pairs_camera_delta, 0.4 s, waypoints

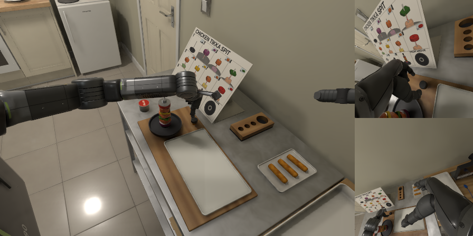R 237 -18 270, -27 -13 95, 95 15 29, 96, tips 15 -12 123, 21 106 124, 4 106 125, -13 107 122, -28 104 102. L 75 -31 871, -2 72 70, -37 64 -67, 28, tips 15 -17 124, 15 -77 125, 7 -44 74, -10 -40 65, -21 -39 59. Camera 675, 2 -72 -70

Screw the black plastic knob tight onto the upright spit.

R: position x=+0 y=+0 z=+0 rotation rx=+0.0 ry=+0.1 rz=-0.1 | L: position x=+0 y=+0 z=+0 grip=+58 thumb thumb_x=+0 thumb_y=+28 thumb_z=-1 index index_x=+6 index_y=-28 index_z=-1 middle middle_x=-1 middle_y=-47 middle_z=+51 little little_x=+0 little_y=+0 little_z=+0
